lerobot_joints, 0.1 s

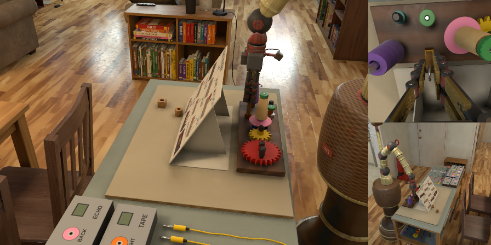R joints 28 5 35 110 0 29 -9, 424 -210 132, 1 0 -100, 34 94 0, 13. Torso joints 251. Base. Camera 886 885 751, -16 -83 -53, -98 19 0
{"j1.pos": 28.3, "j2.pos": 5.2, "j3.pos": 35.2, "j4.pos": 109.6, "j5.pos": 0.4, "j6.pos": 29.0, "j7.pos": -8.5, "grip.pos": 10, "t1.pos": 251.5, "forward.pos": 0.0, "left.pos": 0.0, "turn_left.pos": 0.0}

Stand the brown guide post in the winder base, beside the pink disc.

{"j1.pos": 28.2, "j2.pos": 5.6, "j3.pos": 35.2, "j4.pos": 109.3, "j5.pos": -0.1, "j6.pos": 29.4, "j7.pos": -8.1, "grip.pos": 18, "t1.pos": 251.4, "forward.pos": 0.0, "left.pos": -0.1, "turn_left.pos": 0.0}
